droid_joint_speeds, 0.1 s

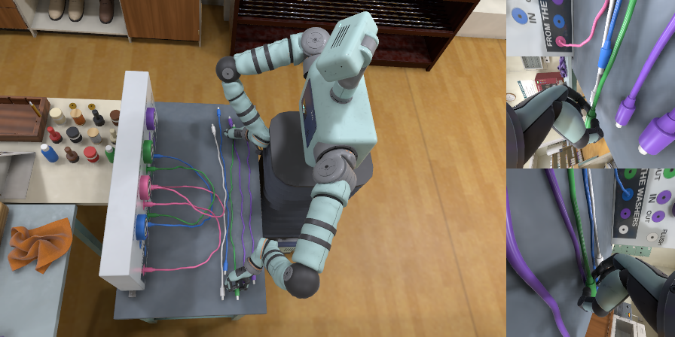R joints 78 12 -131 111 89 -127 169, 288 -167 9, 1 -66 -75, 100 2 0, 5, tips 15 26 90, 15 50 91, 5 37 62. L joints 54 81 -119 117 19 -89 122, 294 495 29, -3 66 -75, -100 -5 0, 5, tips 15 -26 90, 15 -50 91, 6 -38 53. Torso joints 327. Base. Camera 413 653 1382, -13 -42 -90, -99 5 12

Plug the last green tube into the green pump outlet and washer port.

[0.00, 0.00, 0.00, 0.00, 0.00, 0.00, 0.00, 1.00, 0.000, 0.000, 0.000, 0.000, 0.000, 0.000, 0.000, 0.000, 0.000, 0.00, 0.00, 0.00, 0.00, 0.00, 0.00, 0.00, 1.00, 0.000, 0.000, 0.000, 0.000, 0.000, 0.000, 0.000, 0.000, 0.000, 0.000, 0.000, 0.000, 0.00]
